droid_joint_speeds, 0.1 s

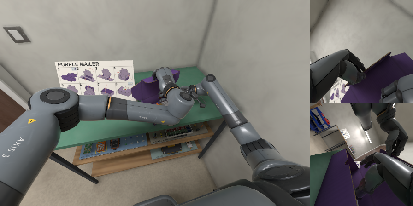R joints 17 43 0 92 117 -77 -92, 570 -212 80, 38 61 -70, -16 79 60, 86, tips 18 -5 123, 28 97 125, 6 98 125, -17 98 121. L joints 90 12 -94 91 2 -102 111, 585 -171 230, 80 9 -59, -59 -6 -81, 2, tips 16 -38 123, 24 -57 125, 6 -56 127, -13 -53 123. Torso joints 630. Base. Head -15 45. Camera 124 -20 538, 68 -18 -71, -26 -97 0

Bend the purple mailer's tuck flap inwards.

[0.00, -0.01, -0.01, 0.00, -0.01, 0.01, -0.01, 0.04, -0.010, 0.003, -0.002, 0.000, 0.000, 0.000, 0.000, 0.000, 0.000, 0.000, 0.000, 0.000, -0.12, 0.00, -0.12, 0.01, -0.10, -0.02, 0.12, 0.99, 0.000, 0.000, 0.000, 0.000, 0.000, 0.000, 0.000, 0.000, 0.000, -0.001, -0.010, 0.005, 0.011, 0.000, 0.000, 0.00, 0.00, 0.00]
